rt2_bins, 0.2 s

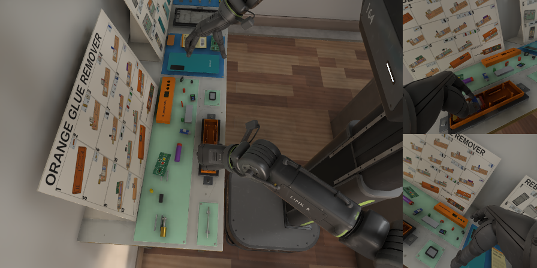R 375 -227 144, 0 21 -98, 100 0 0, 81, tips 13 -10 103, 18 89 104, 3 90 105, -11 90 102, -24 88 86. L 350 19 37, 2 -42 -91, -100 -4 -1, 5, tips 14 -26 104, 13 -49 105, 5 -38 53, -8 -36 48, -18 -35 44. Base. Camera 369 298 687, 1 -45 -89, -100 -6 2

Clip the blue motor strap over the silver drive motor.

0 128 128 128 128 128 128 0 128 128 128 128 128 128 128 128 128 128 128 128 128 128 128 128 128 126 128 128 128 255 128 128 128 128 128 128 128 128 128 128 128 127 128 128 128 128 128 128
